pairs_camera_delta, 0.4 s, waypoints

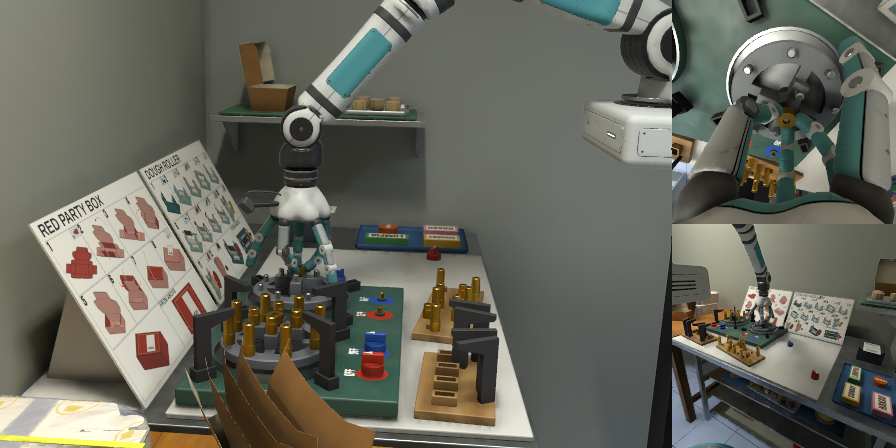R -65 76 1436, -2 97 23, 56 -18 81, 18, tips 0 -16 145, 90 -29 145, 16 11 146, -5 16 145, -89 -29 145. Base. Camera 525, 2 -97 -24

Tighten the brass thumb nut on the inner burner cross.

position x=-2 y=-2 z=+2 rotation rx=-0.2 ry=+11.1 rz=+2.6 grip=-1 thumb thumb_x=+1 thumb_y=+33 thumb_z=-27 index index_x=-1 index_y=+0 index_z=+1 middle middle_x=-30 middle_y=-22 middle_z=-26 ring ring_x=+12 ring_y=-30 ring_z=-24 little little_x=+0 little_y=+0 little_z=+0 | base forward=+0 left=+0 turn_left=+0.0
